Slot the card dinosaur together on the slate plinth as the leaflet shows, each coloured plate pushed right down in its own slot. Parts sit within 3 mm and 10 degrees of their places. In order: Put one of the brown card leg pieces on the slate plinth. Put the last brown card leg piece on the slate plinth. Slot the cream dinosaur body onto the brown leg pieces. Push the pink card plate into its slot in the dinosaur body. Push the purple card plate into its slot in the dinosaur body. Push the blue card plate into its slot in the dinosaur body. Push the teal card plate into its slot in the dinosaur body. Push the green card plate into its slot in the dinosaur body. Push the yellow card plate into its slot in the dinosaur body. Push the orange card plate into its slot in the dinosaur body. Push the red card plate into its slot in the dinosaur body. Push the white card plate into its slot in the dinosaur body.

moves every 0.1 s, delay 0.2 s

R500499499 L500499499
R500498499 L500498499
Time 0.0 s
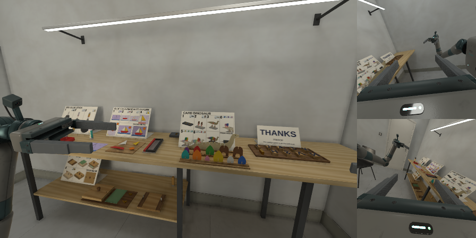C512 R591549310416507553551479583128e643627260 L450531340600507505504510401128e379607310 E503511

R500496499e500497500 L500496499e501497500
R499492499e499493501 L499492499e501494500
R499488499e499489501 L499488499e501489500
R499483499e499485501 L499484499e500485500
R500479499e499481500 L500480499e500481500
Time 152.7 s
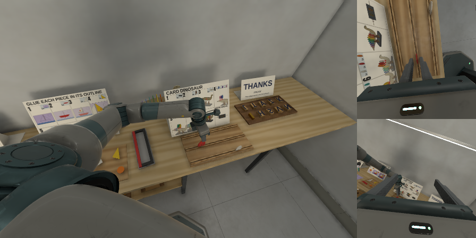C550 R618533267446507584581479554128e644611200 L534670357523597507528500404022e433612348 E527549

L499517499
L499509500
hold
hold
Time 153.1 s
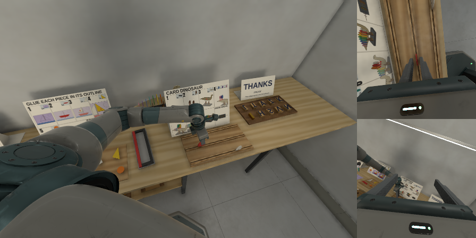C550 R618533267446507584581479554128e644611200 L534678357523597507528500404022e433615345 E527549

hold
L499499499500500500478
hold
hold
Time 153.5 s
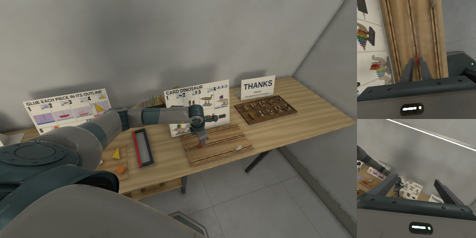C550 R618533267446507584581479554128e644611200 L534680357523597507528500404022e433616345 E527549

hold
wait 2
L498486500
L496472501
L486457507
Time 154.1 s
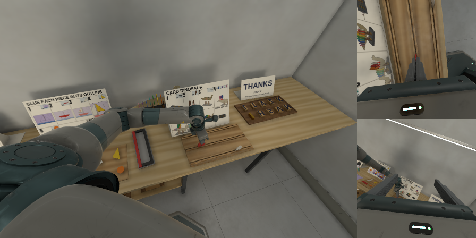C550 R618533267446507584581479554128e644611200 L534679357523597507528500404002e433616345 E527549

L475450512500498500500
L470455515499491500500
L469465515499484500500
L465470518499478500500
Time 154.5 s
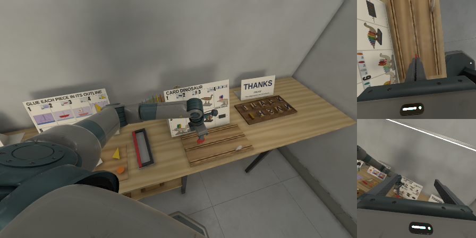C550 R618533267446507584581479554128e644611200 L531669359523597508529501404002e430611348 E527549

L459470521500476500500
L452466525500475500500
L448464527500475500500
L445463528500475500500
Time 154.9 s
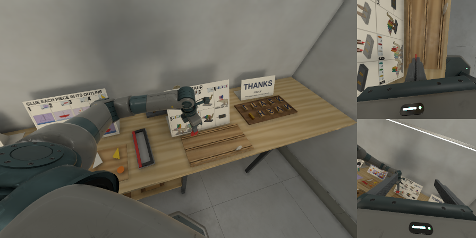C550 R618533267446507584581479554128e644611200 L520658364522597511548500412002e422606349 E527549

L444463529500475501500
L444463528500475501500
L445463529500475501500
L448464528500475500500
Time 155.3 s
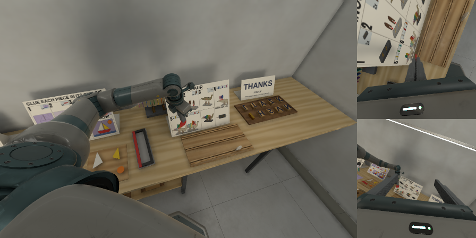C550 R618533267446507584581479554128e645611200 L503646373518597517570500429002e409599348 E527549

L451466529500475500500
L456469529500475500500
L460471530500475500500
L465474532500475501500
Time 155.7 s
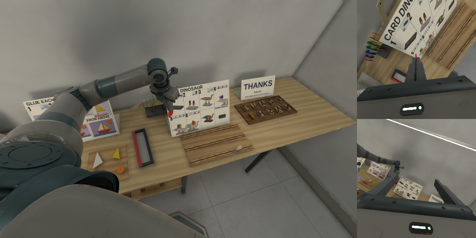C550 R618533267446507584581479554128e645611200 L486635382513597521587499451002e398591347 E527549

L468476535500475501500
L472476544500476500500
L475477553500477500500
L485481562501478500500
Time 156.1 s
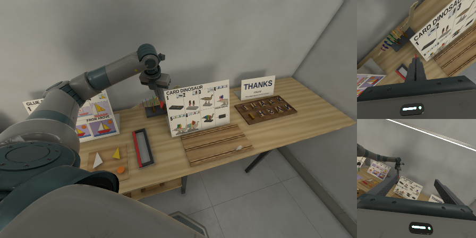C550 R618533267446507584581479554128e645611200 L475626393506597523597499477002e395585347 E527549

L495487566501478501500
L505495568501477501500
L510502565501477501500
L512513559502479501500
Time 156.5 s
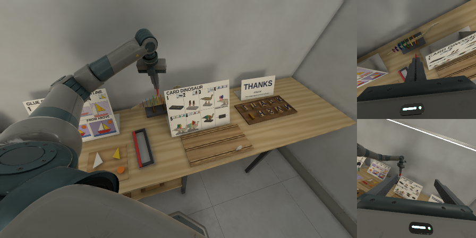C550 R618533267446507584581479554128e645611200 L469620411500597523600499502002e401582351 E527549

L512525550502483501500
L509541537502489501500
L506554525
L503557514502498500500
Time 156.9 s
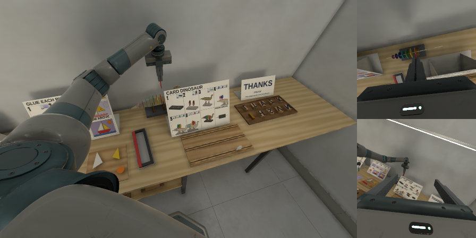C550 R618533267446507584581479554128e645611200 L472623431494597522597500526002e417581358 E527549

L501551506
L499538501
L500525499
L500514499
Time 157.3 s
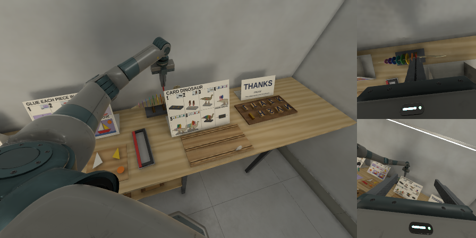C550 R617533267446507584581479554128e645611200 L473640437493597522595500531002e424587358 E527549

hold
hold
hold
hold
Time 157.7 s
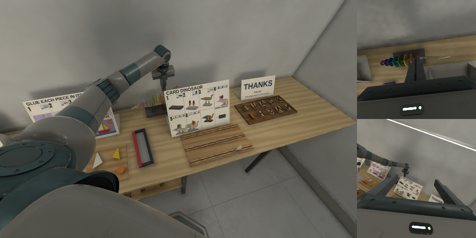C550 R618533267446507584581479554128e645611200 L474647438493597523595500530002e424590357 E527549

hold
hold
hold
L500499498
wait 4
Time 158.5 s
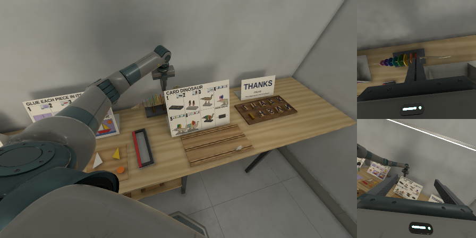C550 R618533267446507584581479554128e645611200 L474647437493597523595500530002e424590357 E527549

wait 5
L499500499
L500502499501500500500
L500505499
L500508499
L499511499
L499513500
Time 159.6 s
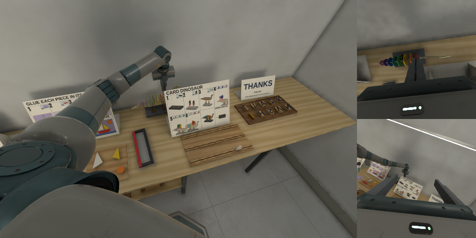C550 R618533267446507584581479554128e645611200 L474648437493597523595500530002e424590357 E527549

L499514500
L499514499
L499514499
L499514499
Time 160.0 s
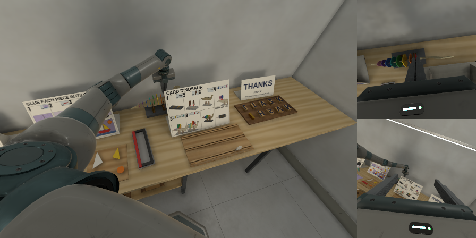C550 R618533267446507584581479554128e645611200 L474652438493597523595500530002e424592356 E527549

L499514499
L499514499
L499512499
L500509499
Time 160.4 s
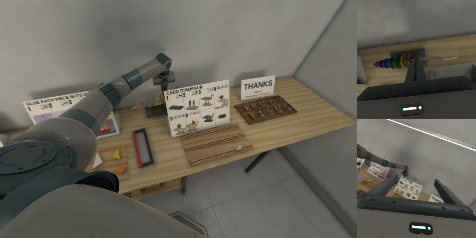C550 R618533267446507584581479554128e645611200 L474657438493597524595500530002e425594356 E527549

hold
hold
L499500499
hold
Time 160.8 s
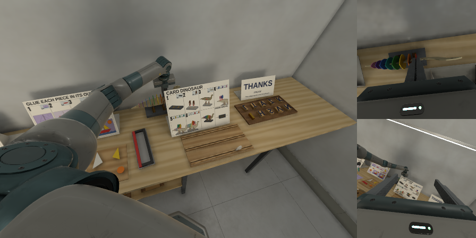C550 R618533267446507584581479554128e645611200 L474660438493597524595500530002e425595355 E527549

hold
L499499499500500500514
L499499499500500500508
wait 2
L499492499
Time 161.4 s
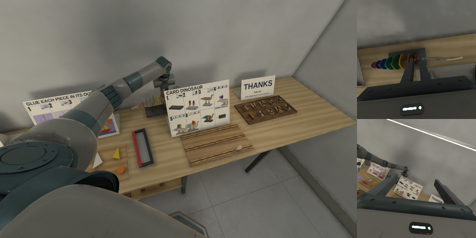C550 R618533267446507584581479554128e645611200 L474660438493597524595500530015e425595355 E527549

L499478499
L499460499
L499443499
L500432497
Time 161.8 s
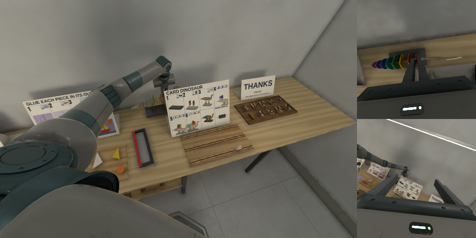C550 R618533267446507584581479554128e645611200 L474659437493597524595500530010e425595355 E527549

L503428492
L509433483499503500500
L515444472499508500500
L522459460499514500505
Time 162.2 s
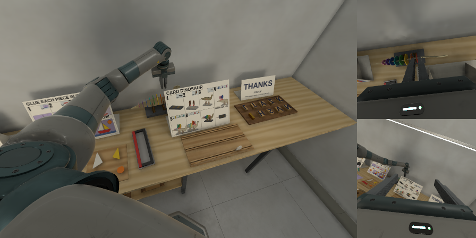C550 R618533267446507584581479554128e645611200 L474639437493597524595500530010e423587358 E527549

L529475449500519500500
L534488441500522500503
L539497438499522500500e495501498
L543504438499521500500e500499500
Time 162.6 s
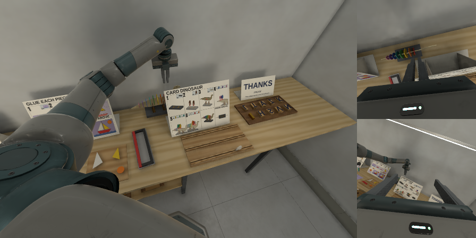C550 R618533267446507584581479554128e645611200 L481624426496597525598500518010e420583358 E527549

L548509441499520500500e510499503
L551513444499520500500e519507503
L552515450498521500500
L552517455498522500500
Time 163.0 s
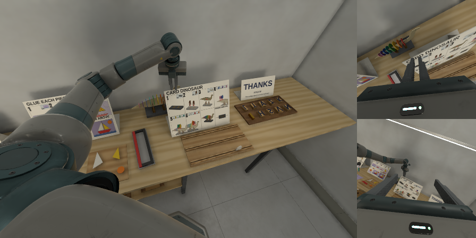C550 R618533267446507584581479554128e645612200 L494624408501597526600500495013e418583358 E527549

L552518459499523500504
L554520461499524500500
L557522461500525499500
L560523462500525499500
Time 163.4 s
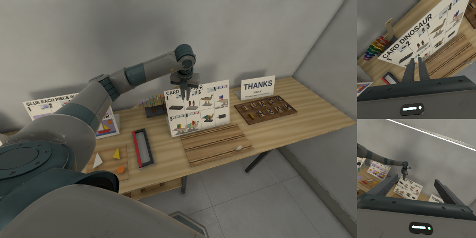C550 R618533267446507584581479554128e644611200 L511629393506597524596501472018e426587359 E527549

L561525463500524499500
L562525465500523499500
L562525465500523500503
L562525465500523500500
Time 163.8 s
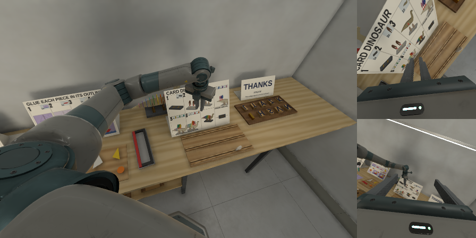C550 R618533267446507584581479554128e644611200 L530637381513597521585501447017e439592359 E527549

L562525465500523499500
L562525465500523499497
L562525465500522499500
L560525466500523499500
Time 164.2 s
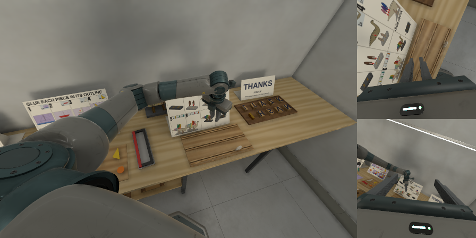C550 R617533267446507584581479554128e644611200 L550645370517597517568501427020e455596357 E527549

L557524467500523499500
L551522470500523499500
L545520473500521499500
L538521478500516499505
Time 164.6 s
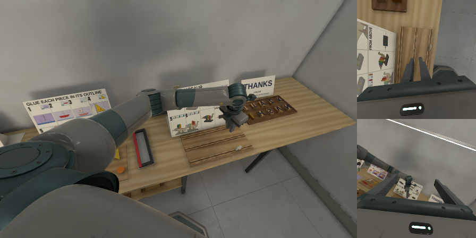C550 R617533267446507584581479554128e644611200 L570654360521597512548500412017e471599354 E527549

L532524481
L523524486
L514521491
L505515496
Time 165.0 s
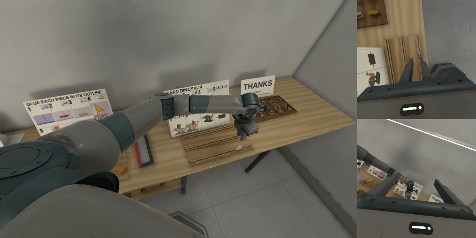C550 R617533267446507584581479554128e644611200 L584661352523597507530500405022e483600349 E527549

L501510498
hold
L498502500
hold
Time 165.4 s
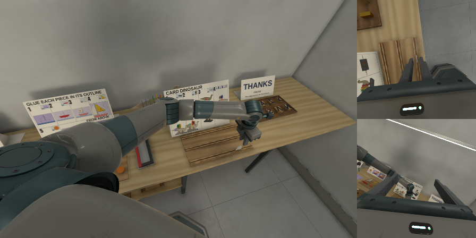C550 R617533267446507584581479554128e644611200 L588667350523597507529500404022e487603346 E527549

hold
L499499500500501500500
hold
hold
hold
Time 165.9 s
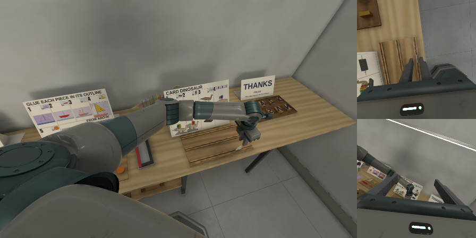C550 R617533267446507584581479554128e644611200 L588668350523597507529500404022e486603346 E527549

L498509499
L497519499
L497528499501500500500
L498529500
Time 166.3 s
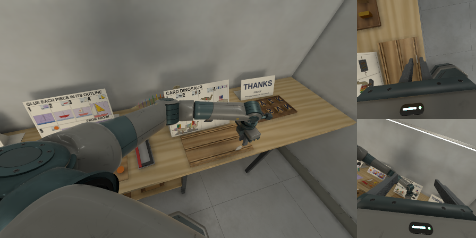C550 R617533267446507584581479554128e644611200 L588669350523597507528500404022e487603346 E527549

L498524500
L499517500
L498510499
L499504499
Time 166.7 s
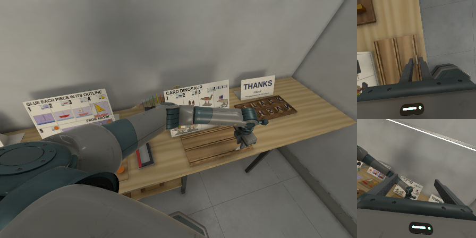C550 R617533267446507584581479554128e644611200 L587678350523597507528501404022e487607344 E527549

hold
hold
L499499500500500500478
hold
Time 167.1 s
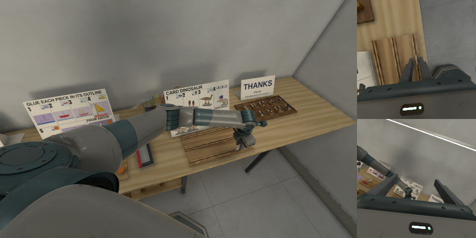C550 R617533267446507584581479554128e644611200 L587680350523597507528501404022e487608343 E527549

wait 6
L498499500
hold
hold
L497485501
L495470502
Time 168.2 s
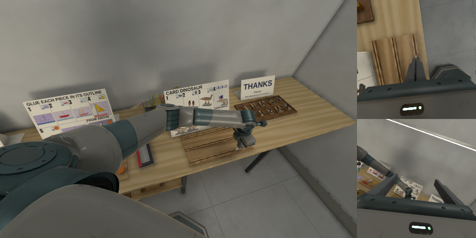C550 R617533267446507584581479554128e644611200 L587680350523597507528500404002e487608343 E527549

L485454508
L474449513500499500500
L468453517499492500500
L465461520499485500500
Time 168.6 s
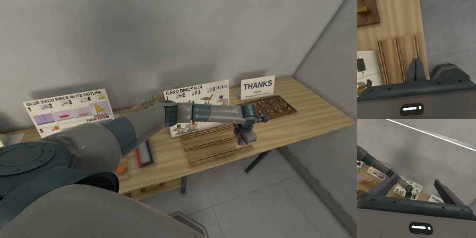C550 R617533267446507584581479554128e644611200 L585671352523597508528501404002e485605345 E527549

L459465523499479500500
L452465527500478500500
L446462530500478500500
L443461532500479500500
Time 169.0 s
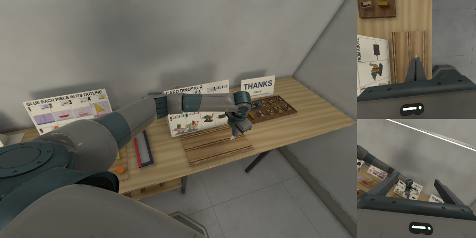C550 R617533267446507584581479554128e644611200 L574658358522597511543500410002e475600352 E527549

L442460533499479501500
L442460533499479501500
L443460532500479501500
L442460532500479501500
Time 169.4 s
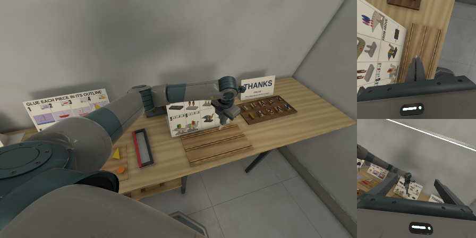C550 R617533267446507584581479554128e644611200 L556646369519597516563500422002e461596357 E527549

L442460532500479500500
L442460532500478500500
L442461533500478500500e462474507
L442462533500478500500e463468507
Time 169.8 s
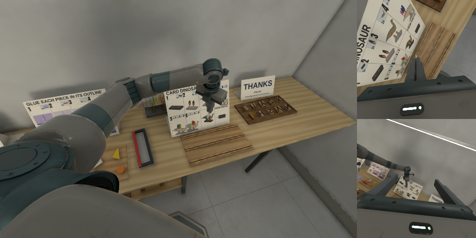C550 R617533267446507584581479554128e644611200 L538633379515597520579500439002e447590360 E527549

L443463535500477500500e464466506
L445465535499476500500e464461505
L447468537499475500500e469466503
L449471539500476500500
